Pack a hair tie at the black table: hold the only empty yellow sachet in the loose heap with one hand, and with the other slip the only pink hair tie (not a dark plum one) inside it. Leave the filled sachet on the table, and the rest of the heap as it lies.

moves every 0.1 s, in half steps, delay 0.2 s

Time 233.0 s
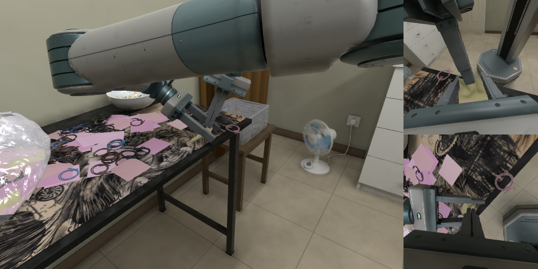C527 R504584426462592495591536480002e615517422 L510590425577561481476500403060e452520357

R502496499
hold
hold
R502496499500500500511
R500496500
hold
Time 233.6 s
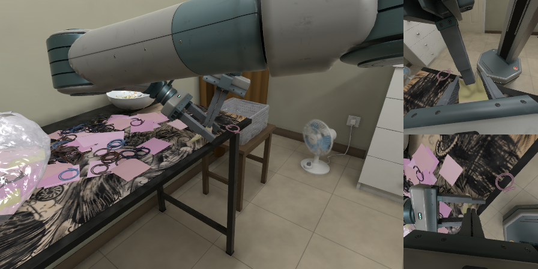C527 R504583426462592495591536480006e614517422 L510590425577561481476500403060e452520357

hold
R503494497
R506490498
R512484495504500502500
R517480496505500503500e522488513
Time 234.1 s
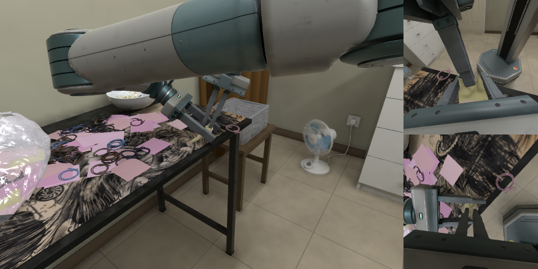C527 R504583426462592495591536480013e614517422 L510590425577561481476500403060e452520357

R520478496511500509500e534486521
R524476498516500515504
R528482499522502523500
R531486500523504527500
R527490498517504523500
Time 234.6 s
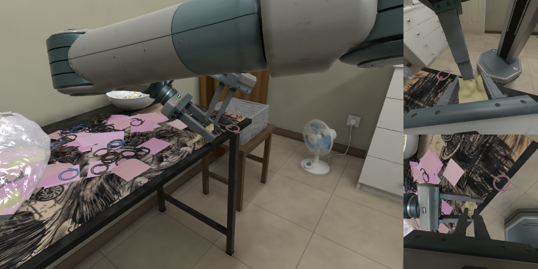C527 R507579426457590501589542482017e620514426 L510590425577561481476500403060e452520357

hold
hold
hold
hold
hold
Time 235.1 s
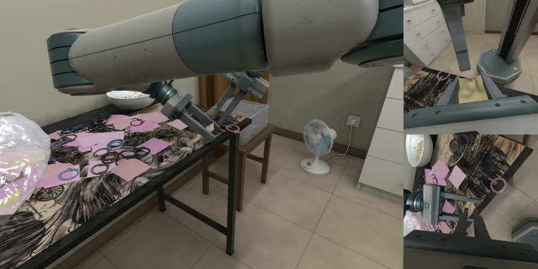C527 R510578426447584510583554485017e630515430 L510590425577561481476500403060e452520357

R507500499501502504500
R514502501502506509503
R527506504506510516500
R536510506508514525503
R546512508512518532500e582564509
R551514507510520536500
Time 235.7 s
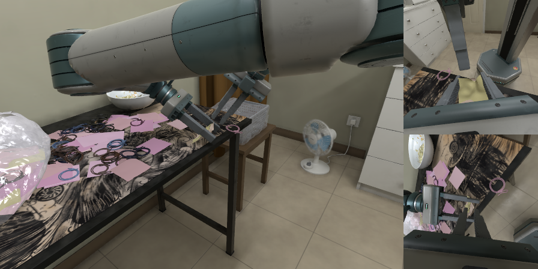C527 R512579427444582512580557483020e634518431 L510590425577561481476500403060e452520357

R553512507511520538500
R553514510513522539505 L502498499
R552518511515522540500
R550524515517522538500
R547528518518522537500
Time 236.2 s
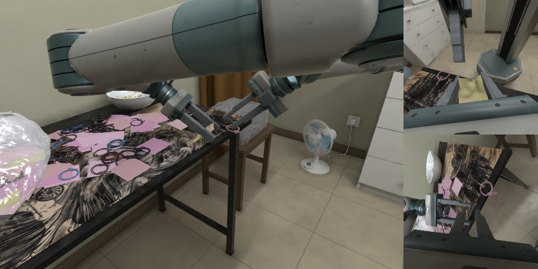C527 R521582429429565526562576478028e652535431 L510590425577561481476500403060e452520357

R544532520520524536503e568660405
R544534520520524536500e562668379
R544536520521524534500e555670355
R544536520521524534500e546656345
R542536519520522530500e532636341
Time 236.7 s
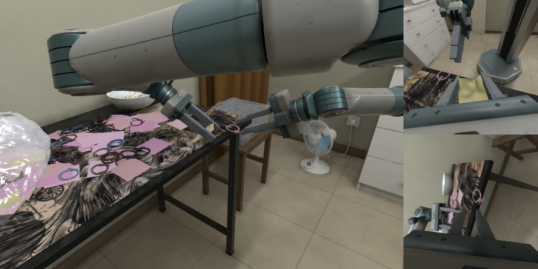C527 R530588432421542544537591480031e667565417 L510590425577561481476500403060e452520357

R536530517518518524500e518606361
R528522511513514518500e509576390
R518514506e501544431
hold
hold
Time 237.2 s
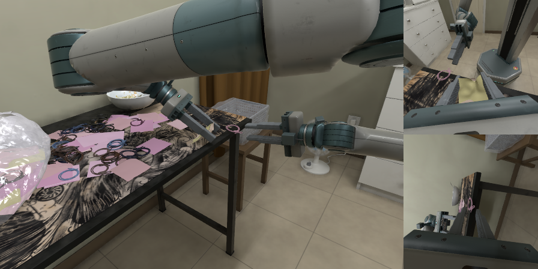C527 R537594436421520558516598488031e674590389 L510590425577561481476500403060e452520357

hold
hold
R495498507
R485498516
R472498529
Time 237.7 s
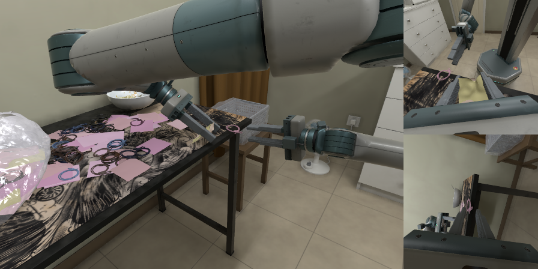C527 R538595436422518560514598489031e675593384 L510590425577561481476500403060e452520357

R465498536
R465500536
R469500529
R477498519
R483496511
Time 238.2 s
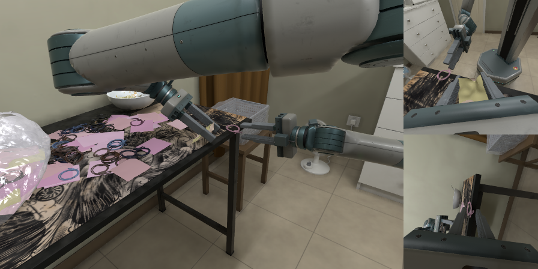C527 R533595442422517560514598489031e669591386 L510590425577561481476500403060e452520357

hold
R497498503
hold
R503498500500500500485
hold
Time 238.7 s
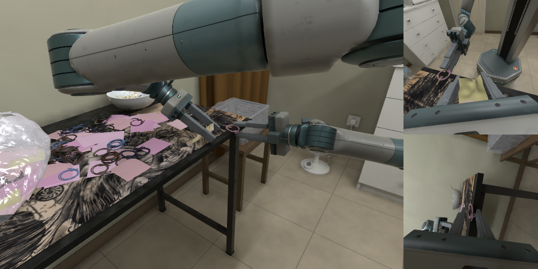C527 R529595445422517560514598489031e665591388 L510590425577561481476500403060e452520357

hold
hold
R502498499500500500484
hold
hold
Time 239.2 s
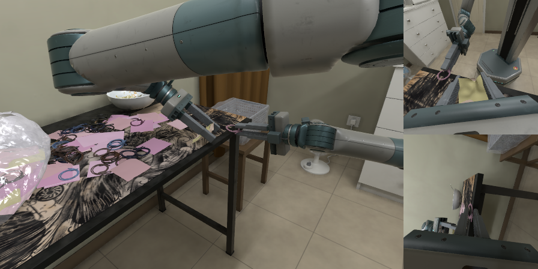C527 R529596445422518560514598489016e665590388 L510590425577561481476500403060e452520357

hold
R502494499
R500488497
R500478497
R499468496500498500500
R496460493500496500500
R492458491499494498500
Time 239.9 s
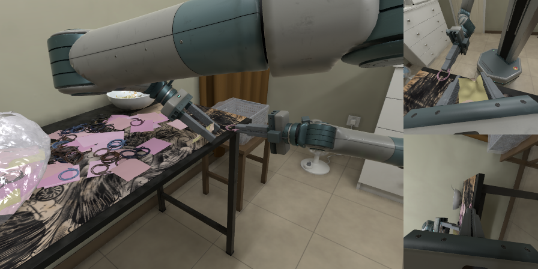C527 R529594445422518560514598489002e665590389 L510590425577561481476500403060e452520357

R491462489499492498500
R492468491499492498500
R496480495
hold
hold
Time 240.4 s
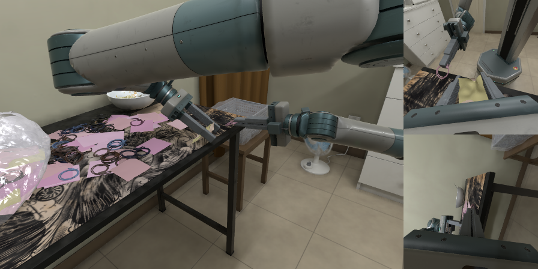C527 R528587443420519557515598489002e665586394 L510590425577561481476500403060e452520357

hold
hold
R499492490500496500500
R497486479500490500500
R493476464500480500500
R489468447500470500500e524454556
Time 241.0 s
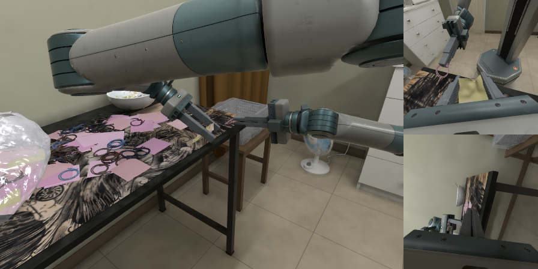C527 R527586443419519555516598489002e665585395 L510590425577561481476500403060e452520357

R482464436500464500500e523442567
R477466427500460500500e517436569
R471474430500462500500e507442560
R472482437500466500500e498448549
R477488451500476500500e493460538
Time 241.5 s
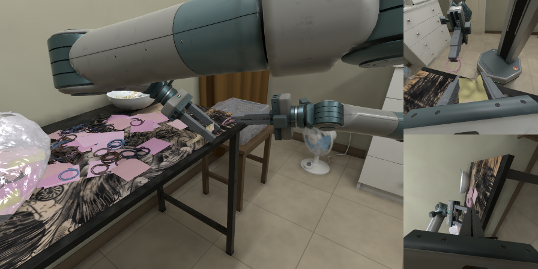C527 R524580432409519537518598493002e669578405 L510590425577561481476500403060e452520357

R483492465500482500500e491470526
hold
R495496488
hold
hold
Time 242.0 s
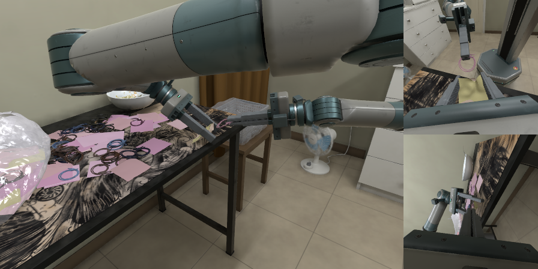C527 R519578424405519524519598495002e669570412 L510590425577561481476500403060e452520357

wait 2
R497500500496500501500
R493504504490502503500
R485508505483504504500
R480512507478504505500
R478510505483504504500
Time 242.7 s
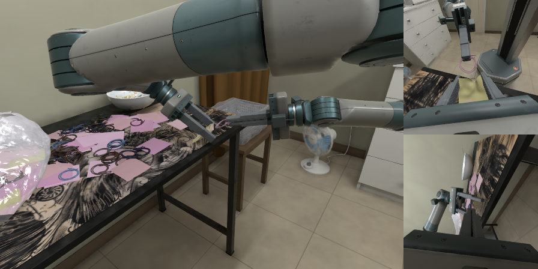C527 R518579424405519523518598492002e668570412 L510590425577561481476500403060e452520357

R478510505487502503500
R481510506
R481508503
R484506503
R489504502
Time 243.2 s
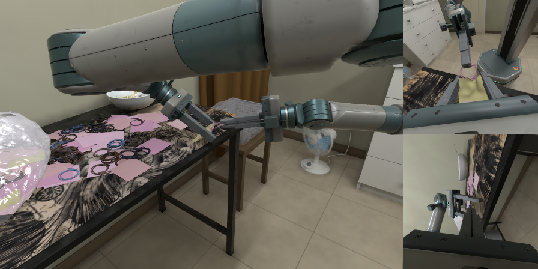C527 R514581425405519523515597482002e664573409 L510590425577561481476500403060e452520357

hold
hold
hold
R500498497
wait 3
R502498499500500497500
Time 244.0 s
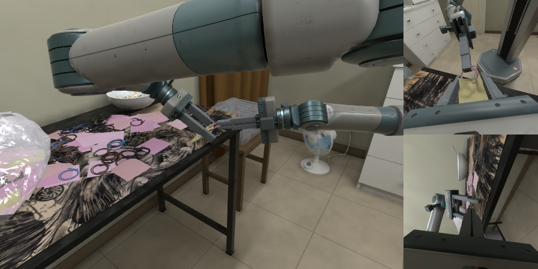C527 R511583425405519523515597482002e661573409 L510590425577561481476500403060e452520357

R500498500499500493500
R496500501497500487500
R493502498496500483500e478446545
R492502499495500478500
R490504501496500477500
R490504501496500474500
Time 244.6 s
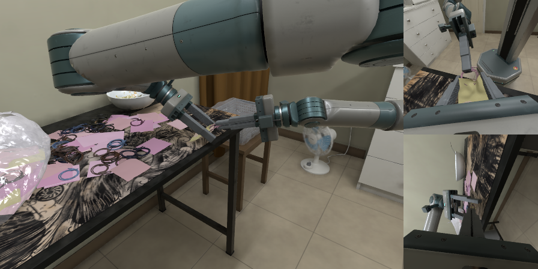C527 R511583426406525522521596481002e659569412 L510590425577561481476500403060e452520357

R490506501498500476500
R492504499497498479500
R494502500498500486500
R497500500498500491500
R499498498499500496500
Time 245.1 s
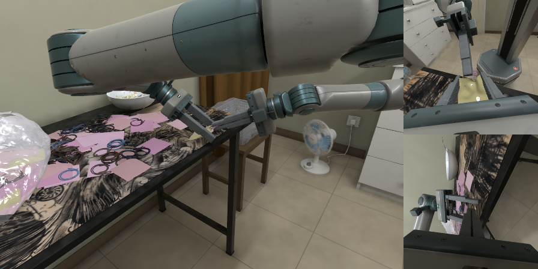C527 R508584426411540522536591479002e653556421 L510590425577561481476500403060e452520357

R502498499
hold
hold
R502498499500500497500
R500500500499500493500
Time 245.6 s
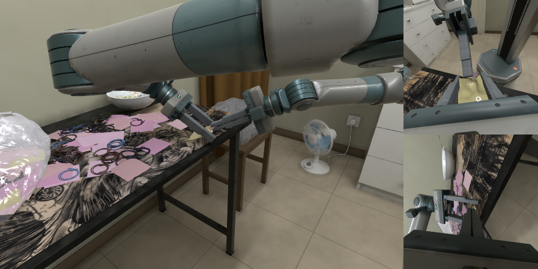C527 R508585426413544521540589478002e651553423 L510590425577561481476500403060e452520357

R497500500500498487500
R496502501499498483500
R497502500499498483500e469444522
R497502500498500486500
hold
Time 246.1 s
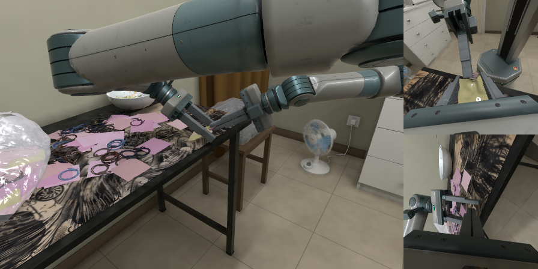C527 R507585427416550520546586478002e648548425 L510590425577561481476500403060e452520357

R502500499499500496500
hold
hold
hold
R500496497499500496500 L502496499
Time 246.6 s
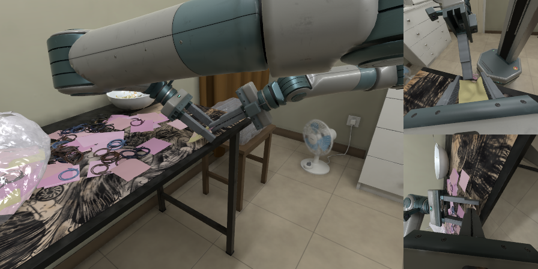C527 R507585427419554520550583477002e645543427 L510590425577561481476500403060e452520357

R499492498498500491500 L499492498499500496500
R494488500496500483500 L497486500498500491500
R492484499495500475500 L494482500497500487500
R487480503493500467500e432392516 L491480502497500484500
R484478503490500461500e418378509 L487478500494500481500
R483478504491500458500 L486478502495500478500
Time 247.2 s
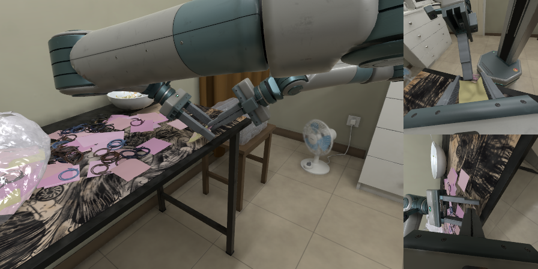C527 R506584427423561519556579475002e641536428 L510589425579558481476500403060e452521357

R481478503489500457500 L486476502495500478500
R483480501491500458500 L486478502496500480500
R483482501490500461500 L487480503496500480500
R484484500491500468500 L489484502496500483500
R487488498492500475500 L490488501497500487500
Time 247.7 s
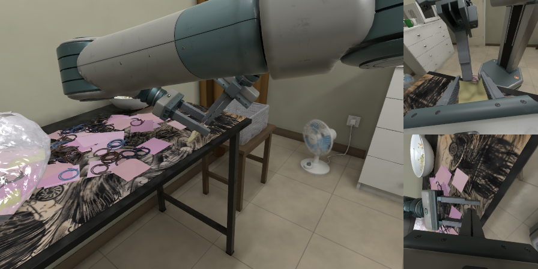C527 R502581428443581514576558471002e624514428 L507585426586546479476500403060e454524360

R493490498495500485500
hold
hold
L502496499
hold
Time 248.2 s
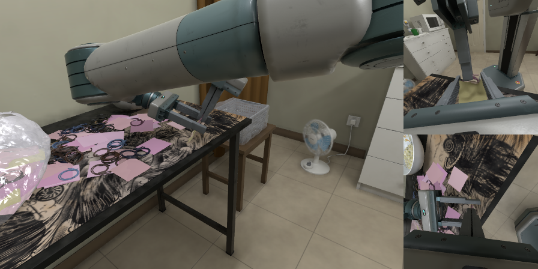C527 R499579428457590510584544469002e613509423 L504583426590538478476500403060e456526362

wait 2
R500502497
R500504497
R499506498
R499506498500500500513
hold
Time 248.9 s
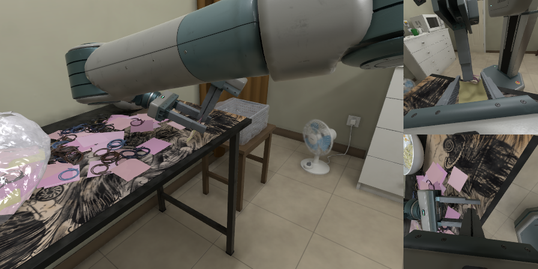C527 R499579428457590510584543469002e612509422 L504583426590538478476500403060e456526362

R502500499
hold
hold
R503494497
R506490498e497492500
R507484496
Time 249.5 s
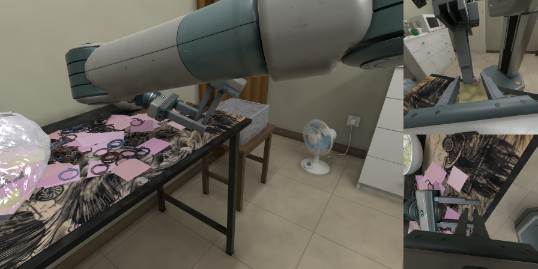C527 R498580429458590510584543469015e612510422 L504583426590538478476500403060e456526362

R510478497
R512474495
R510474497
hold
R506490498
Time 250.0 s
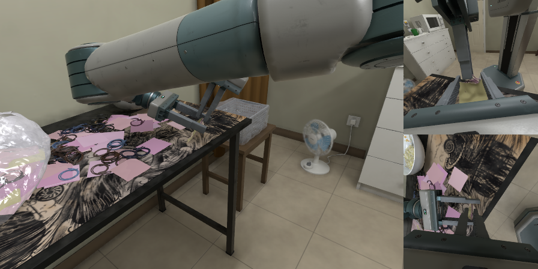C527 R500577428457590510584543469015e613507423 L504583426590538478476500403060e456526362

hold
hold
hold
R504494499500500500505
R507492496502500499527
R515490493500498494500 L502496499
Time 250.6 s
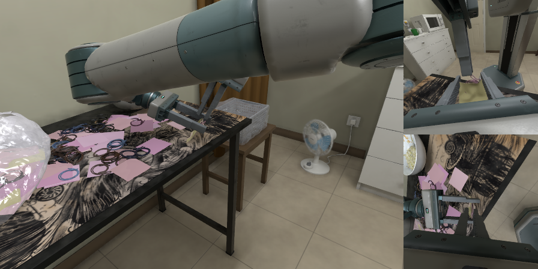C527 R500576428458590510584543469015e614506424 L504583426590538478476500403060e456526362

R521490487499496490534 L499496498
R530496482499494483500 L497494500
R534500479497494479519 L493494501
R531504478497494479500 L490492501
R525504484499494483500 L489492502
